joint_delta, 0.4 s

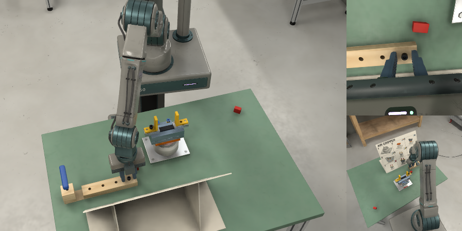R joints 16 41 -4 101 4 37 -29, 556 -164 39, 1 0 -100, -12 99 0, 28. Torso joints 505. Base. Camera 1357 -195 1292, -63 14 -76, 19 98 3

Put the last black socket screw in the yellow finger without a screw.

R500500500500500500500472 B500500500
